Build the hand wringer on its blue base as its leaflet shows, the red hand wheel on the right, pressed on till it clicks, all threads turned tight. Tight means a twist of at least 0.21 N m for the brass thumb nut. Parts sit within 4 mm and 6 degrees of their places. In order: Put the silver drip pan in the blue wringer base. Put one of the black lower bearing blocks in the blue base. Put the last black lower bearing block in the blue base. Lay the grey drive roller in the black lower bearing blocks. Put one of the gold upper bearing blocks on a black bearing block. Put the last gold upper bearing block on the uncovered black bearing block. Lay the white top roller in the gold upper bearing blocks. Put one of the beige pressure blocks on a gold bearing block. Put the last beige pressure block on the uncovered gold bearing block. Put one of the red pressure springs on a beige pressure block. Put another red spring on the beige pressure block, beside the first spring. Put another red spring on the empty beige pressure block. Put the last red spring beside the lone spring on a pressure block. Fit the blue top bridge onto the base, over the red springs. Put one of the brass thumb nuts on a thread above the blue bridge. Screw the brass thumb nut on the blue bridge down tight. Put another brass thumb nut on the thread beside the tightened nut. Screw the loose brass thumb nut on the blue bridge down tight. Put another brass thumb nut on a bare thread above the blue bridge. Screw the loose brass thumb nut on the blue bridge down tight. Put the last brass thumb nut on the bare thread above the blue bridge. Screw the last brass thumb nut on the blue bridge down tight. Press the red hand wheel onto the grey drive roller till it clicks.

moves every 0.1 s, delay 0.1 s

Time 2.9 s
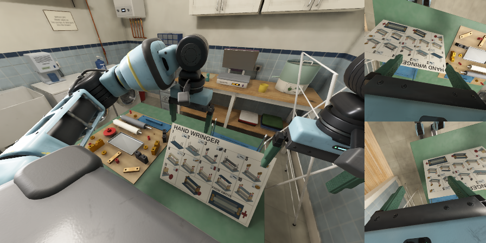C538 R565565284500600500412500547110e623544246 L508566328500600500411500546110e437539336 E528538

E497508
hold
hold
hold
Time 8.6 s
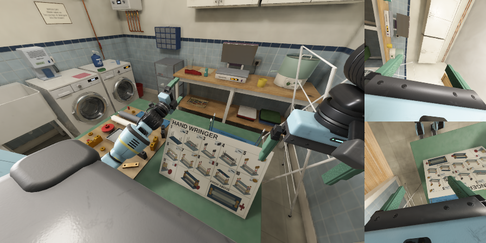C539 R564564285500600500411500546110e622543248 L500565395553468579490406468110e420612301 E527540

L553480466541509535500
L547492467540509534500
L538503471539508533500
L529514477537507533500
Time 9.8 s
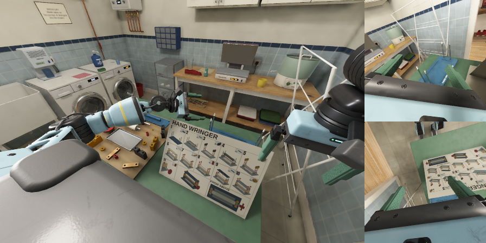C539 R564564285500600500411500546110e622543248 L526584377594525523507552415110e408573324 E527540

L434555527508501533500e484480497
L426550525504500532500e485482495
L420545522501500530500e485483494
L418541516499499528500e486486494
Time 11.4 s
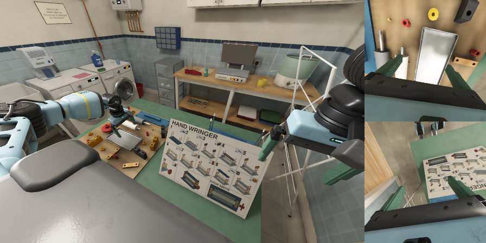C539 R564564285500600500411500546110e622544248 L416633387507600506452509413110e387555314 E527540

L480501493496499504500
L487501495498499503500
L493501497
L497500498499500501500
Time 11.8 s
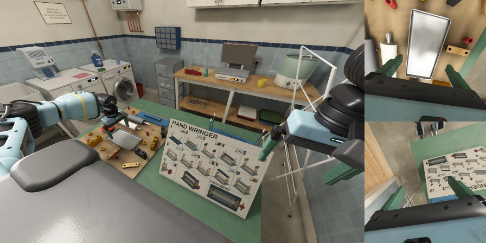C539 R564564285500600500411500546110e622543248 L407633384501600501454501411110e386555312 E527540

hold
L500500501500500500500
L500500501
L501500500500500500463
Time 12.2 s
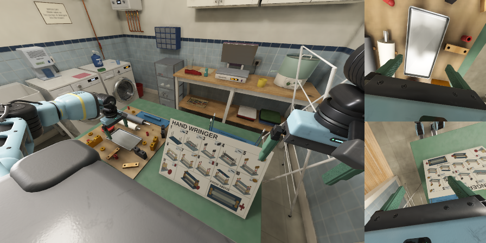C539 R564564285500600500411500546110e622543247 L406633383500600500454500411110e386555312 E527540

L504504503500500499500
L507509507
L506514506500499499500
L503517503
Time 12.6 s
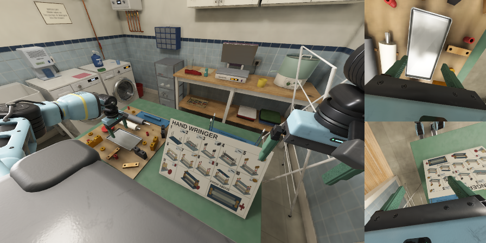C539 R564564285500600500411500546110e622543248 L408635385501600500454500411078e388556314 E527540

L500518501
L499518500
L500517500
L500517500
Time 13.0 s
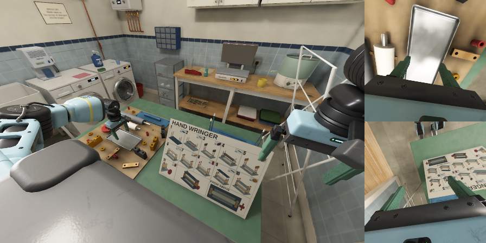C539 R564564285500600500411500546110e622543248 L408643385501600500455501411073e390559316 E527540

L500516500
L500514500
L500509500
L499503500501500500515
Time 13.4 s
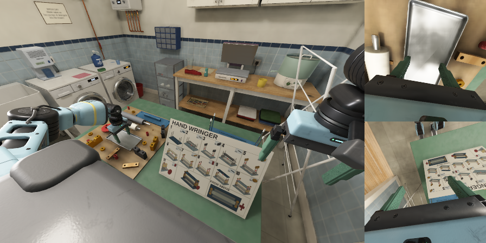C539 R564564285500600500411500546110e622543247 L408649385501600500455501411073e393562317 E527540

L500500500
hold
hold
hold
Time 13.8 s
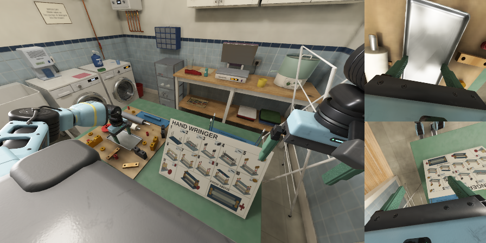C539 R564564285500600500411500546110e622543247 L408650385501600501455501411084e392562317 E527540

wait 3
L500499500
L500495500e500494501
L500488500
L500475500
L500464499
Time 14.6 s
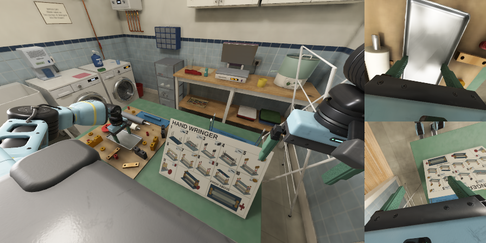C539 R564564285500600500411500545110e622543247 L409648386502600501455502411084e392560317 E527540

L501454500
L500450500
L501448501
L501448500
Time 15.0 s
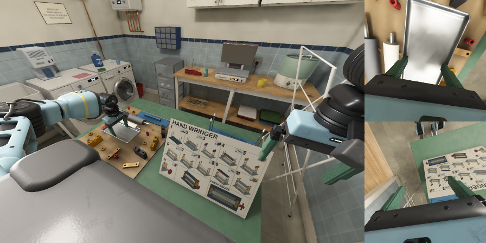C539 R564564285500600500411500546110e622543248 L408630386501600501455502411084e387554313 E527540

L501450500499500500500
L500453500
L501464501
L501476501
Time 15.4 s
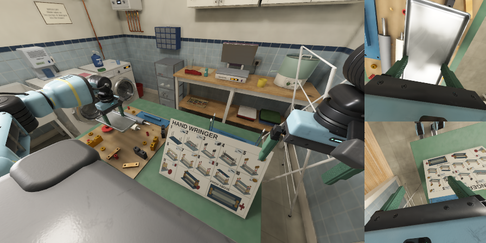C539 R564564285500600500411500546110e622543248 L408608386501600500454501411084e385549311 E527540

L501488500
L500495500
hold
hold
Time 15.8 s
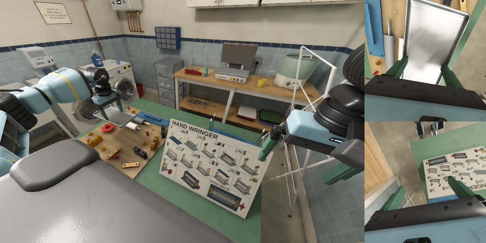C539 R564564285500600500411500546110e622544248 L408602386501600500454501411084e385548311 E527540

hold
B500499496
B501497487
B503494476
B504490466
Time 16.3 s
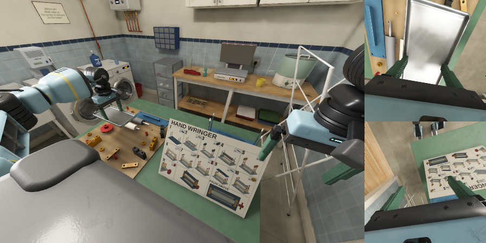C539 R564564285500600500411500546110e624543246 L409602386501600500454501411084e387548313 E527540

B505488457
B506485448
B506483439
B506482433
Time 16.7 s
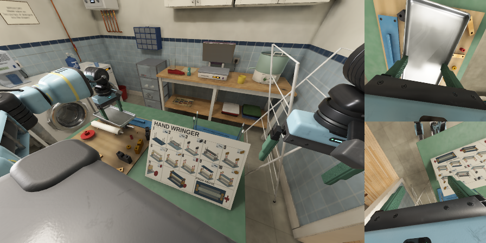C539 R564564285500600500411500546110e623543247 L409602386501600500454501411084e385548311 E527540

B507481427
B508479423
B508478420
B508478419
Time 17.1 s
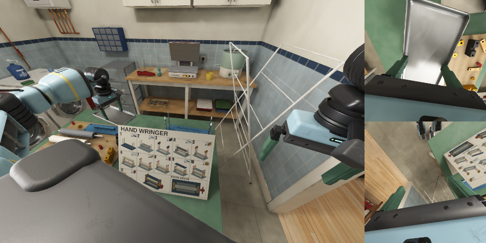C539 R564564285500600500411500546110e623543247 L409602386501600500454501411084e385548311 E527540

B508478420
B508478422
B507479425
B507481429
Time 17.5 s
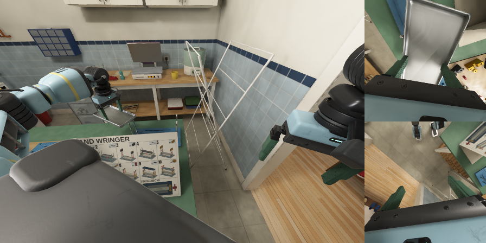C539 R564564285500600500411500546110e622543247 L408602386501600500454501411084e385548311 E527540

B506482435
B506484443
B505487451
B504490460
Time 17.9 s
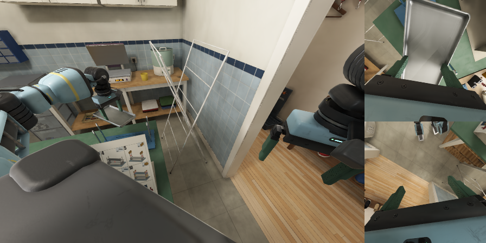C539 R564564285500600500411500546110e622544247 L408602386501600500454501411084e385548311 E527540

B503492469
B502494480
B501497491
hold
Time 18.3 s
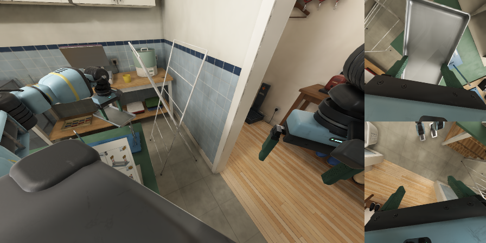C539 R564564285500600500411500545110e622544247 L408602386501600500454501411084e385548311 E527540

L499500500
hold
hold
R501500500
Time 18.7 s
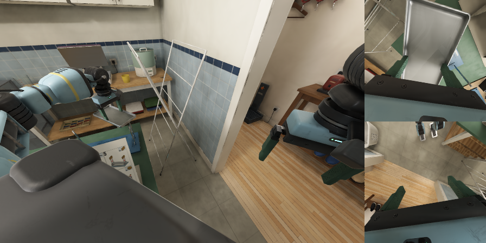C539 R564564285500600500411500546110e623544247 L409602386501600500454501411084e385548311 E527540

hold
hold
L497499496500496500500
L492498491500492500500
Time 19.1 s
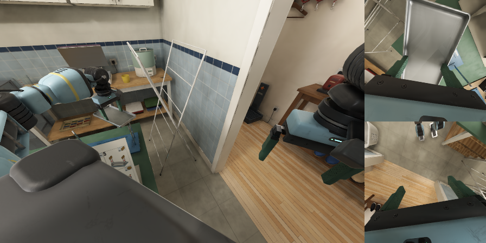C539 R564564285500600500411500546110e622543248 L408602386501600500454501411084e385548311 E527540

L483500481500487500500
L476503473500483500500
L474504470500481500500
L478502472500481500500
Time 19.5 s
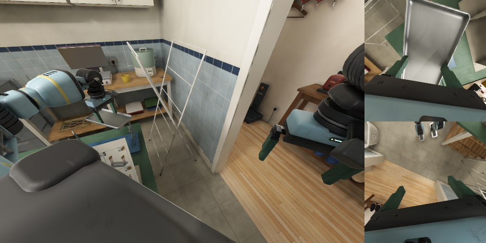C539 R564564285500600500411500546110e622543248 L402603378501600500471501404084e378548304 E527540

L485499477500481501500
L491496484500481501500
L496501490499481500500
L499510493499481500500
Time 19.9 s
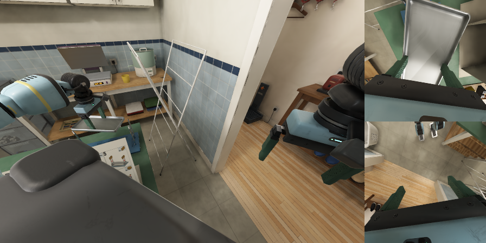C539 R564564285500600500411500546110e622543248 L395603369500600501500501400084e372548294 E527540

L500529495500484500500
L500546497500487500500
L500555498500490501500
L500555499500493501500
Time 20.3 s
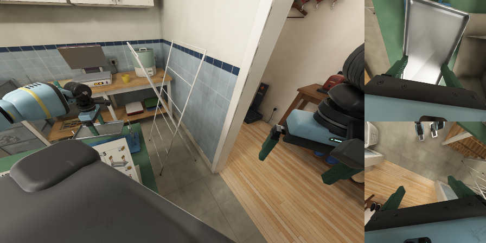C539 R564564285500600500411500546110e622544248 L394614367500600500524500403084e371549293 E527540

L499553499500495500500
L499548500500496500500
L499536500501497500500
L500522500501498500500
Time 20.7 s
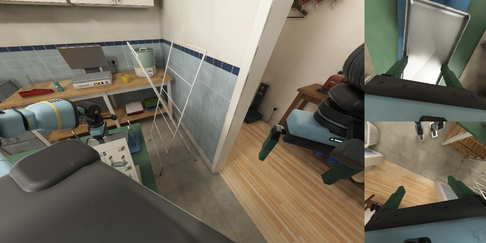C539 R564564285500600500411500546110e622543248 L394638366500600499533499406084e374552298 E527540

L500510500
hold
hold
hold
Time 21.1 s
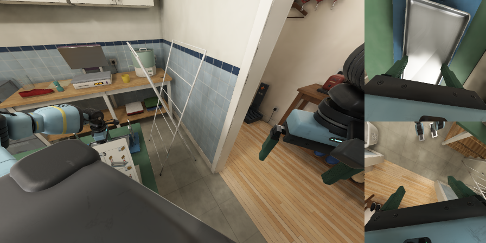C539 R564564285500600500411500546110e622543248 L394644366500600500535500406084e376553300 E527540

hold
L501503503500500499500
L502506505
L502508504500499499500
L501507502
L500506500500500500500
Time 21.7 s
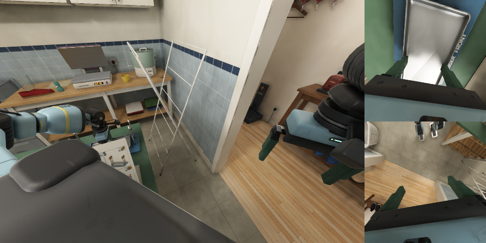C539 R564564285500600500411500546110e622544248 L395646368501600500536500407084e377554302 E527540

L500505500
L500503500
hold
hold
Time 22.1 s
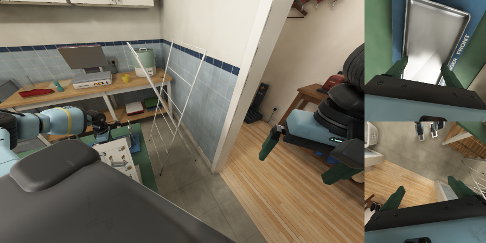C539 R564564285500600500411500546110e622543248 L395648368501600501536500407084e378555303 E527540

L500500499500500500490
L500500500
hold
hold
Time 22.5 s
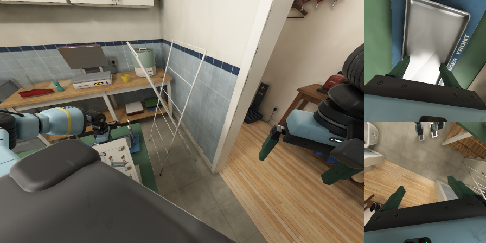C539 R564564285500600500411500546110e622544248 L395648368501600501536500407074e378555302 E527540

hold
hold
L500494500
L500486500
L500480500
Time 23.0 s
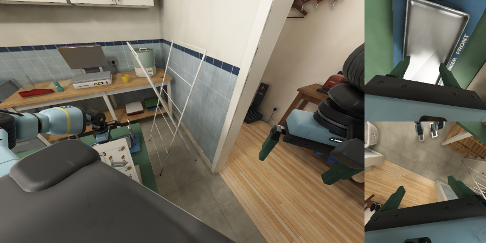C539 R564564285500600500411500546110e622543248 L395647368501600501536500407074e377555302 E527540

L500478500
L500481500
L501487500
L500494500499500500500
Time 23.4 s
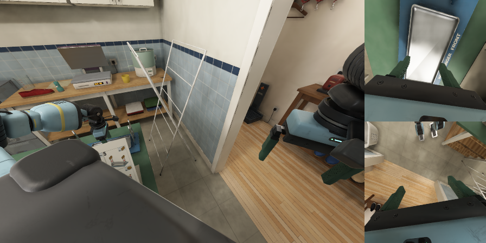C539 R564564285500600500411500546110e622543248 L395638368501600501536500407074e375553299 E527540

hold
L500500500
hold
B499501500
B495504500
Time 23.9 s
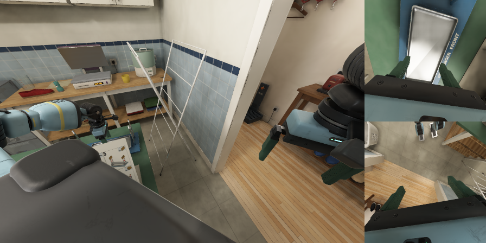C539 R564564285500600500411500546110e622544248 L395637368501600500536500407074e375552299 E527540

B490508499
B488510498
B492507499
hold
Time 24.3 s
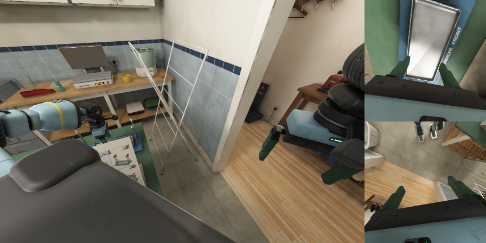C539 R564564285500600500411500546110e624544248 L395637368501600500536500407074e376552300 E527540

hold
hold
hold
hold
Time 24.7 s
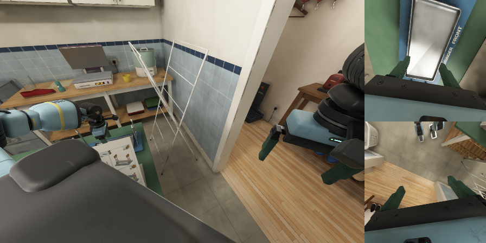C539 R564565285500600500411500546110e622543247 L395637368501600500536500407074e374552299 E527540

hold
hold
hold
hold
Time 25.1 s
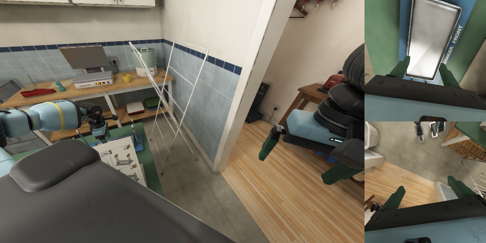C539 R564564285500600500411500546110e622543248 L395637368501600500536500407074e375552299 E527540

L498490499499502502500
L496478497499505503500
L492467492499506503500
L487462485499504503520
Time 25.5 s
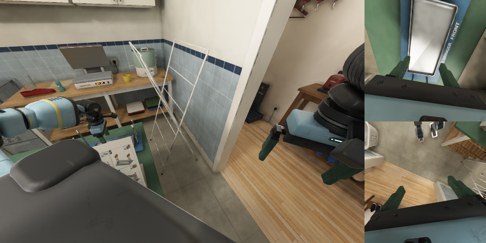C539 R564564285500600500411500546110e622543248 L394631367498600499531500405074e374551298 E527540

L480462478499500501500
L475467472500497498500
L471474468501494495500
L470479466502491493500e484494453
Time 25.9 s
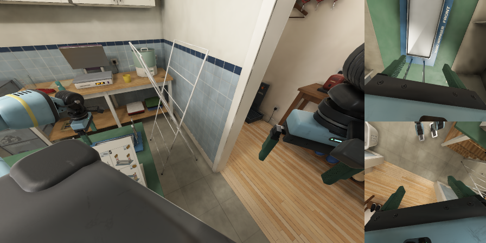C539 R564564285500600500411500546110e622543248 L384616357498600499532500405094e368547286 E527540

L469484465503489492500
L467488464504489491500
L465493464504489492500
L464497465504488492500e496502455
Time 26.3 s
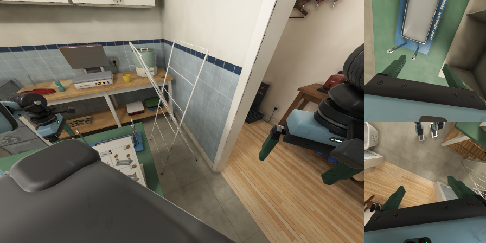C539 R564564285500600500411500546110e622543248 L368609340511599506548500412094e361544260 E527540

L464502467504488492500e499506458
L463506467505489493500e501507462
L463510468505489493500e502508467
L463512469505489493500e503511471
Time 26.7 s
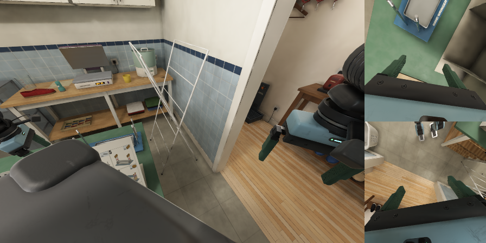C539 R564564285500600500411500546110e622544248 L354610327519597515561500420094e361546246 E527540

L462516471505490494500e503514477
L462519473505490495500e504517482
L463520474505490495500e504518486
L463522474505490495500e504520490
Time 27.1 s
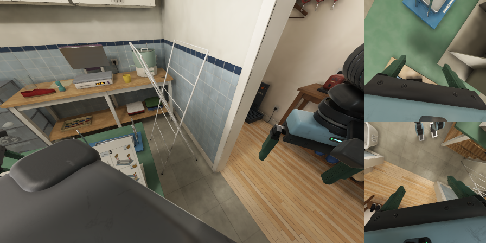C539 R564565285500600500411500546110e622543248 L338618315525593526572500431094e363552236 E527540

L464524474506490496500e503522494
L464525475505491496500e504522500
L468526478505491497500
L473526482505492497500
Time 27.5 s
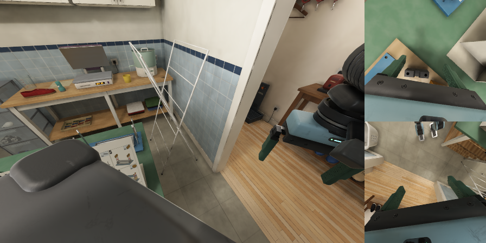C539 R564565285500600500411500546110e622544248 L322628304527589537581500442094e364561234 E527540

L481522488503495498500
L490516494502497499500
L497508498
hold
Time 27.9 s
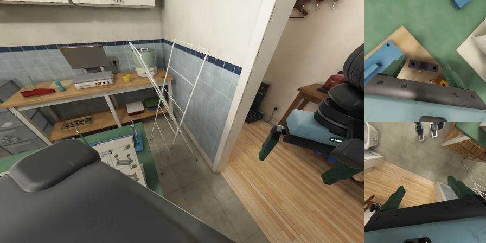C539 R564564285500600500411500546110e622543248 L315636300527586543585500448094e365569238 E527540

L500500500
hold
hold
L499506499
L498512498
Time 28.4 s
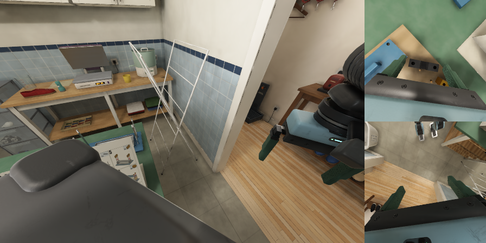C539 R564564285500600500411500546110e622543248 L315637300526586543585500448094e365569238 E527540

L498514498
L499512499
L500507500
hold
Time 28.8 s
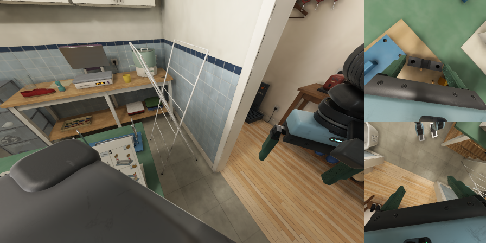C539 R564564285500600500411500546110e622543248 L314642299526586543585500448094e365572241 E527540

hold
L500500500500499500476
hold
hold
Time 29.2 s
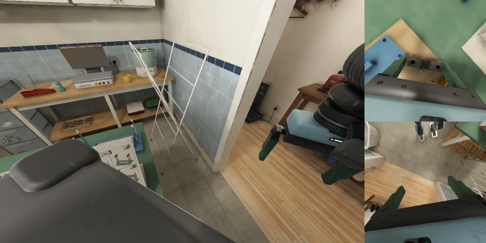C539 R564564285500600500411500546110e622543248 L314642299526586543586500449085e365572241 E527540

hold
L500499500
L499493500
L499486500
L500480500
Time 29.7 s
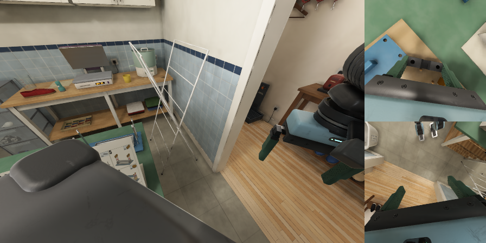C539 R564564285500600500411500546110e622543248 L314640299526586543586500449081e365570240 E527540

L500477499
L500480500
L500487500
L500494500
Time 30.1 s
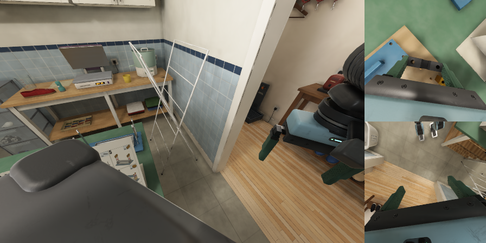C539 R564564285500600500411500546110e622543248 L314632299526587543586500448081e364566237 E527540

L500497500
hold
hold
L503490502500499500500
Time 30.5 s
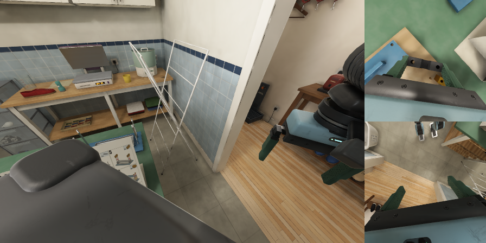C539 R564564285500600500411500546110e622543248 L314631299526586543586500448081e364565237 E527540

L507479506500498500500
L516471513
L526468520500501500500e502485484
L533469525501504500500
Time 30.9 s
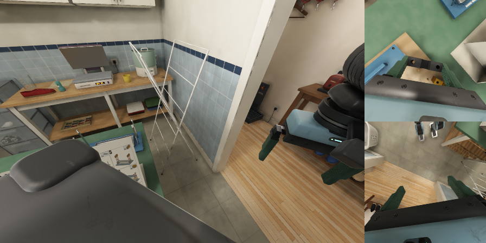C539 R564564285500600500411500546110e622543248 L318623302525587543587500450081e365561232 E527540

L537472527501505500500
L539476529500506500500
L540478530500507499500
L541480531500508499500
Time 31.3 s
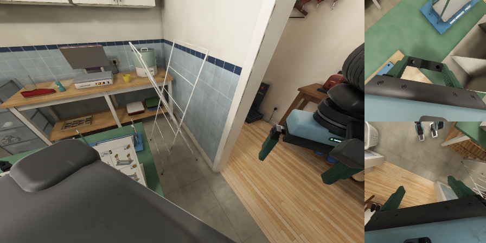C539 R564565285500600500411500546110e622544248 L333611313527587542583501444081e365554229 E527540

L541481531500508500500e497493512
L541482531500508500500
L542484531501508499500
L543486531501509499500
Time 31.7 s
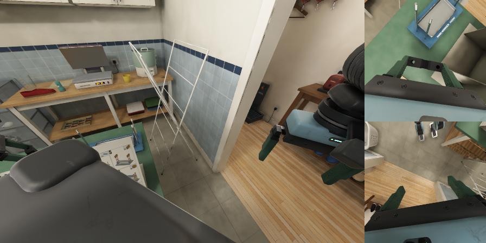C539 R564564285500600500411500546110e622544248 L351603326532587538576500435081e363550234 E527540

L543488531500509500500e496496524
L543490531500508500500e496498527
L544491532500508500500e497498530
L544493531500508500500e498498533
